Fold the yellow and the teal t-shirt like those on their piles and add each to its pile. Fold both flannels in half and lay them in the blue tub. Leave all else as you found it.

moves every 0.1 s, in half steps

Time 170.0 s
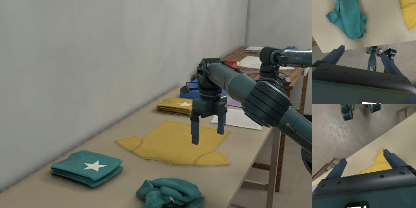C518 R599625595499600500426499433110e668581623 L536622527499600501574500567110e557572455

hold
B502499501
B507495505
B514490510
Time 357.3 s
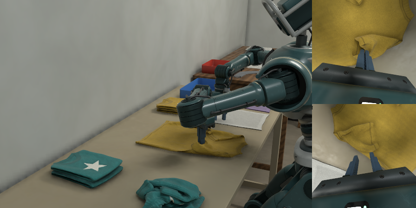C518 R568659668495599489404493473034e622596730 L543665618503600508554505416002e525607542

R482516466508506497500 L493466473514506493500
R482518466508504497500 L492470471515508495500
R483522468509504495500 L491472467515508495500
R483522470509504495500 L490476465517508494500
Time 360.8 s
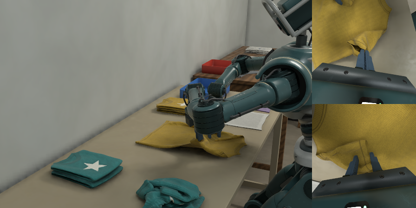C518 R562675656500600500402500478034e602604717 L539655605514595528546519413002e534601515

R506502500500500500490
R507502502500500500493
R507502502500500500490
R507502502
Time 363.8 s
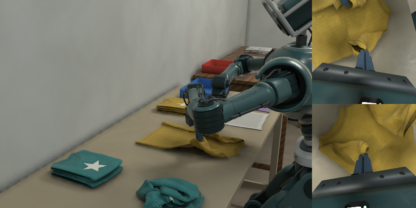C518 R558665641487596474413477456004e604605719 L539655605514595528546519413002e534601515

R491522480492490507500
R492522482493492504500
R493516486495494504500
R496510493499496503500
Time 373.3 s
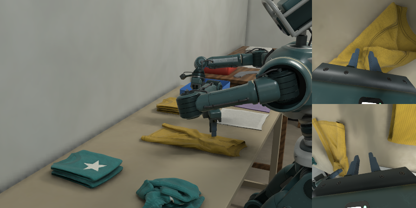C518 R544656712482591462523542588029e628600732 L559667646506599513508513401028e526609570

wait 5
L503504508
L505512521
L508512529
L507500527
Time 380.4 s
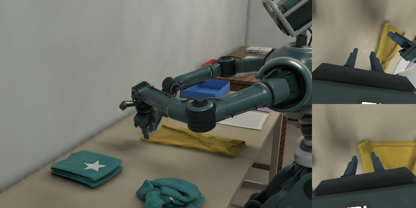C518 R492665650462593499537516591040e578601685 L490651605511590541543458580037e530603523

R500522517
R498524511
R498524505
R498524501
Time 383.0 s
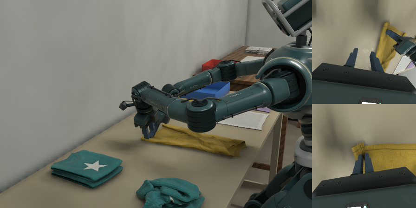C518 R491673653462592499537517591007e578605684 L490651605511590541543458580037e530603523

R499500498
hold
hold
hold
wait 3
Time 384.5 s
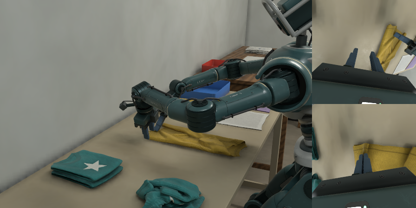C518 R497669662455585474527541587002e589607703 L490651605511590541543458580037e530603523

R515510525477492508500
R512512521479492507500
R506508513
hold
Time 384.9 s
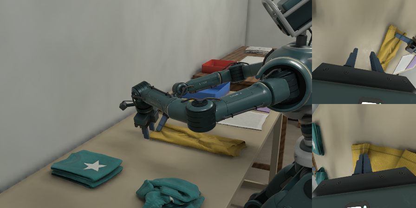C518 R499671666453580462521552583002e595613708 L490651605511590541543458580037e530603523

hold
hold
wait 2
R500500500498500501520
hold
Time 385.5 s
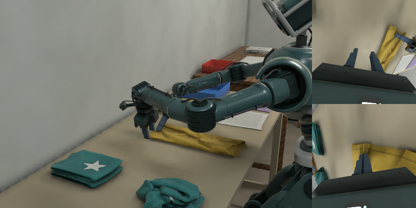C518 R499671666453580462521552583005e595613708 L490651605511590541543458580037e530603523

R500502500500500500500
hold
hold
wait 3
L501500502
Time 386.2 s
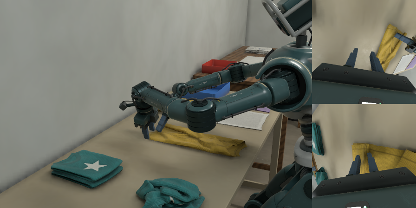C518 R499671666453580462521552583022e595613708 L490651605511590541543458580037e530603523

R504498505 L499502515502500499500
R507496508500500500503 L496506531
R508492512 L495510540503500497500
R507490514 L495512542
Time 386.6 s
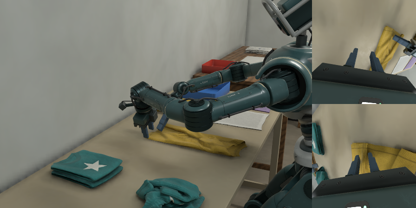C518 R501670668453580462521552583025e597612709 L489652612512590543542456579037e528604528

R508488516499500498500 L497512546504500499500
R510484518 L496512550504500501500
R511482520499500496500 L494514551505500502500
R512480521501500496505 L495514553505500502500
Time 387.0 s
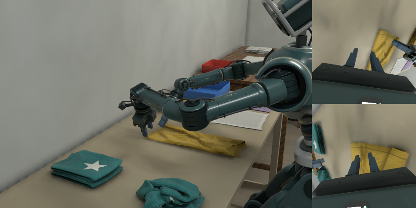C518 R503667672454580462522552583026e599611712 L488655622512588546543454578037e526606536

R512480523501500496500 L497516554505500502500
R514486529500500494503 L498516556504500501500
R518490534498500494500 L500516555504500501500
R520492540498500494503 L500514555504502501500
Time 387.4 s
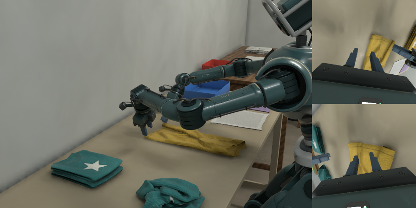C518 R506663678457582462524551582036e601609715 L487658634511587548543452576037e525609545

R522494539500500494500 L500514555504502501500
R520498540500502494500 L500514555504500501500
R516502535498506494500 L501516552505504502500
R512504530498508494500 L502514550503508503500e502500548
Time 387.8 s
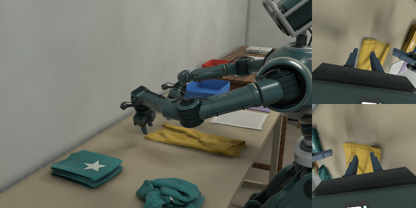C518 R510663686460583462529551581036e605608719 L487662646512585551546450573037e525611556

R508506525500510494500 L503514546501508504500
R508508525500510494500 L504514541501508504500
R505510521501508496500 L505514539501508502500
R503510516499508496500 L503512535501508502500
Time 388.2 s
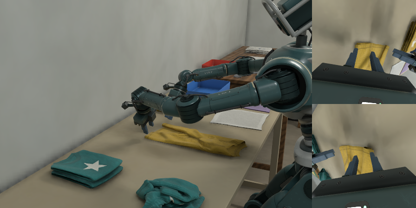C518 R512665691461585465536550579036e607607720 L488664655514585550551450570037e526612566

R503506508 L501506521
hold
hold
hold
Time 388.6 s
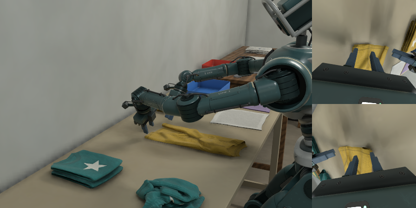C518 R512665692461585465538550578036e607608720 L488665656514585550553451569037e527612570

R500506500 L502506493
R503512501 L504514486
R504518501502500499500 L503520484501500502500
R504522501 L502520489
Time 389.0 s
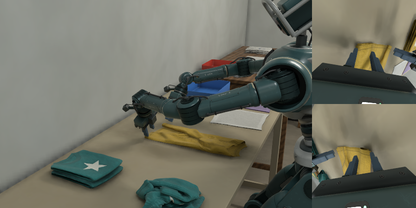C518 R513668692461585465538549578036e607609720 L489668654513585551553451569037e527613567

R504522501 L504522492
R503520501 L505520496
R501512502 L502512499
hold
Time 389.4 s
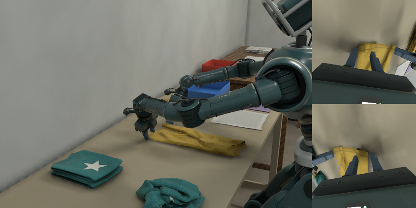C518 R513672692461585465538549579036e608610719 L489671653513585551553451569037e527615566

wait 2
L502500499
R502500499 L502502499
L502504499
R502502499
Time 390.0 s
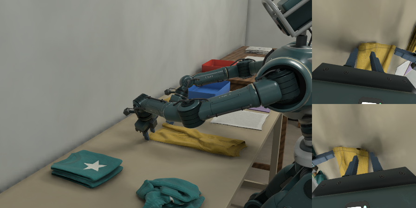C518 R513672692461585465538549579036e608610720 L490672653513585551553451569037e527615566

R500502500499500498500
L500504500501500497500
hold
hold
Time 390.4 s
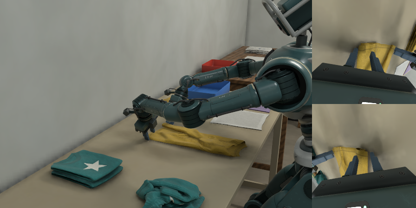C518 R514672692462586465538549578036e607610719 L490672653514585551553450569037e528616566

R499502498500500500495 L503506503500500500494
R497504497500500500489 L503508503498500501488
R497504497 L504506505
R497504497501500502494 L502504506500498500494
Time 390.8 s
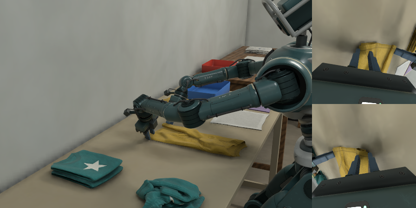C518 R513672691462586465538549578025e607611719 L490672653513585550553451569025e528616566

R499504496 L502506506
R499504496500500500493 L501506504500500500493
R497504497 L502508506
R497506497498500501496 L502506506500500500496
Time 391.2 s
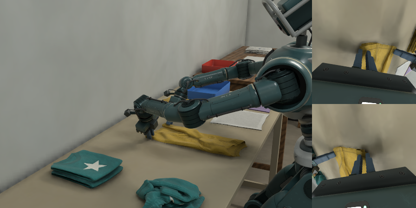C518 R513673691461585465538549579012e607611718 L490673654513585550552451570012e528616567

R497506497 L504508507
R497504497500500500495 L504506505500500500495
R497502497 L504508507
R497506499 L502508506
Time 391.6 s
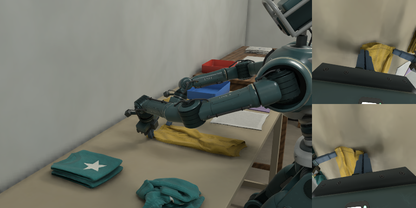C518 R512674690461585465538549578002e606612718 L491674655513586550552451570002e528616568

hold
hold
R500504500
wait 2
R501490504497494503500 L501492504506506500500
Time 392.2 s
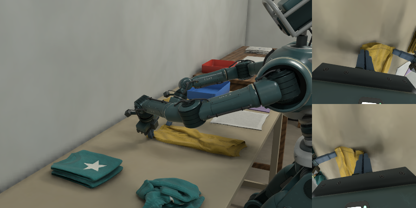C518 R512674690461585465538549578002e606612718 L491674655513586550552451570002e528616568

R504474505496488506500 L500478500511514501500
R506468504497484510500 L498468494513518502500
R507466502498480513500 L500466494514522504500
R509472501499476515500 L502470493513524506500
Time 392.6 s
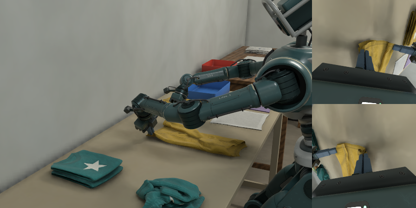C518 R513668690460582459525553581002e609611720 L491668655519581555561446558002e528616566

R508476499499476515500 L504474494513524506500
R508474497499474515500 L506474494515524506500e496492489
R509474495499474515500 L508476493515526507500
R511474494501474516500 L508474491514526510500
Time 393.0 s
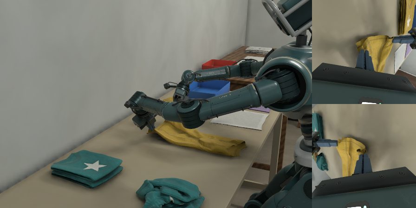C518 R515662690459577451503555583002e611611721 L492663653525577559573445540002e527615564

R514474491506476517500 L511474490513526513500
R516474490506476517500 L515472488513524513500
R516474490506476517500 L517474488513522513500
R518476492505478515500 L517476488511520513500
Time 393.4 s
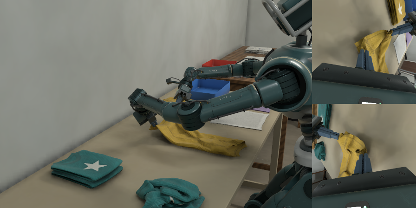C518 R518657688459574446481551584002e615611724 L495657651529573561584449521002e527615559

R520478489505480515500 L518478490510520511500
R518478490505482513500 L518478490510520509500
R516482490504484511500 L516482490507516508500
R511490494 L509490495504510505500
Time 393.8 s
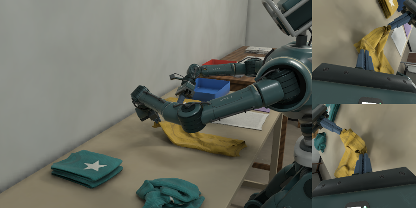C518 R522652686459572444465545582002e618610725 L499653649532572562589455506002e527615554

R504498499
L500500500
hold
hold
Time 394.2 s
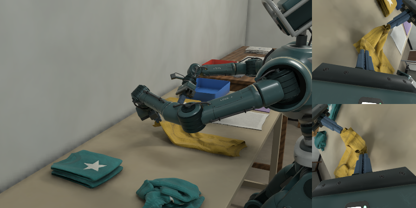C518 R522652686459572443464545582002e619610726 L499652648532572562590456504002e527615554

L500500500501500502500
hold
hold
R507492496504492505500 L507492496504506505500
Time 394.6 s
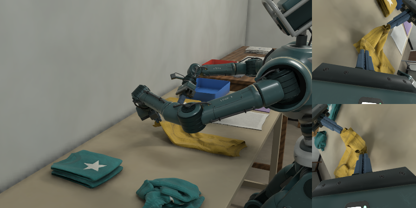C518 R522652686459572443464544582002e619610726 L500652648532572562590457504002e527615554

R514486491508486510500 L513486489507512508500
R520482489509484514500 L516482486508516512500
R520482489509482514500 L519480487509518514500
R521482487507480514500 L521480487509518514500
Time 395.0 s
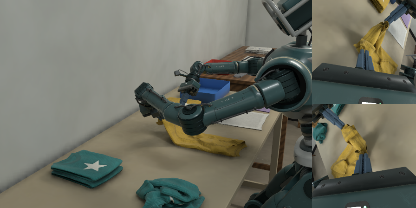C518 R526648683460572443449535579002e622609727 L503648646533571563593466490002e527615549

R523480486507480514500 L522480484509518514500
R525482485509480514500 L524482483509520514500
R526484483510478516500 L526482483510522516500e500492475
R528486482510478518500 L526486483510522518500
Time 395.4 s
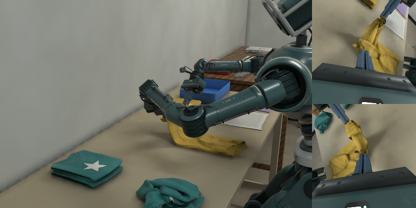C518 R531644680460571442435523572002e625608729 L509644642534571562594477474002e527615544

R530488481510478518500 L528486482510522518500
R530490481512476517500 L530488481510522518500
R531492481512476517500 L531492481510524518500
R533492480510476518500 L533494480510524518500
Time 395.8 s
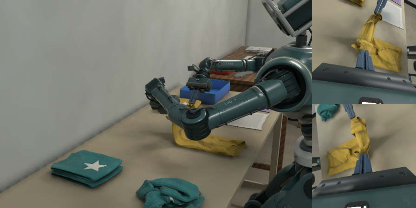C518 R538642676461571441421507561002e630608730 L515642638535571562590493457002e528615538

R535494479510476518500e524492509 L535492479511524520500
R535494479511474520500 L535492478513524519500
R536494477511474520500 L536494477513526519500
R538496476513474519500 L538496476511526520500
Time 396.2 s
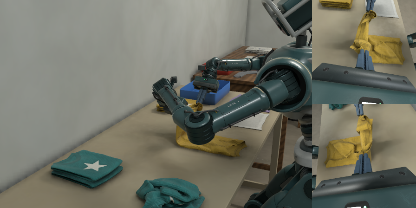C518 R546641671462571440411491545002e635607732 L523641634536570562581510442002e530616532

R538496476513474519500 L539498478511526520500
R538498476511474520500 L538498476513526519500
R538502476511474520500 L538502476513526519500
R538506476511474520500 L538504476513526519500e511496471
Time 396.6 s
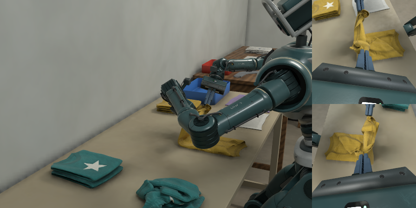C518 R554641666464571439407474525002e640607733 L532641629537570561565527429002e533616526

R538508476510474518500 L538508476510526518500
R538512476510474518500 L538512476510526518500
R538516476510474518500 L538516476512526517500
R539520478508476518500 L538520476512524517500
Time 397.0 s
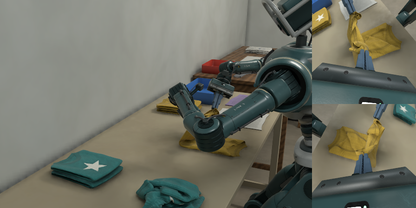C518 R562643661466571438408460505002e645607733 L540644623539570559547540421002e536616520

R539520478508476518500 L538520476512524517500
R537520479510476518500 L535518478512524517500
R535518478510476516500 L533518480512524515500
R531518479508476516500 L533520480512524515500
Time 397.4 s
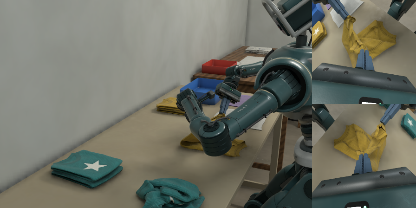C518 R570648656468571437415449486002e649608733 L548648619541570558527552419002e540617514

R530520481508478516500 L530520481512522515500
R528520484508480516500 L528520484511520513500
R528520484508480516500 L528522484509520514500
R524520483505480515500 L525522485509520514500
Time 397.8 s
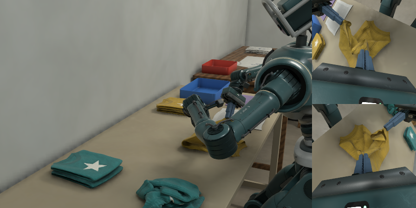C518 R576652652469571436425440470002e652609733 L554652615543570557508560420002e543618510

R523522486506482513500 L525520485510520511500
R523520486506482513500e506498500 L523520486510518511500
R519518487506484513500 L520518489508514510500
R511510494 L511510494504508505500
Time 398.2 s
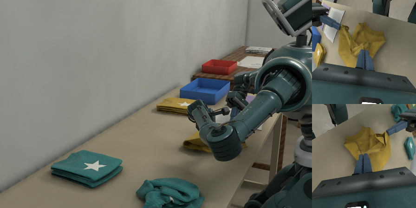C518 R580656649470571436435436459002e654610732 L558656613544570556494565424002e546618508

L503504497
hold
hold
hold
